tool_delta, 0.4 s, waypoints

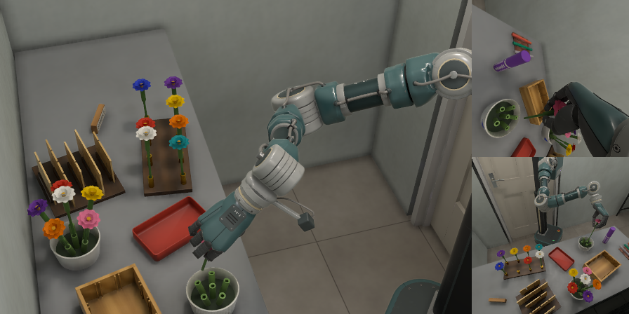R -51 1093 849, -37 88 30, -60 2 -80, 8, tips 15 33 124, 21 57 125, 4 56 124, -12 51 122, -28 53 109. Base. Camera 1318, 0 71 71, 100 0 0

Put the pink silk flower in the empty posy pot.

R514507507499499499497t500502499i500498499m500499500r500500500l500500500 B500500500
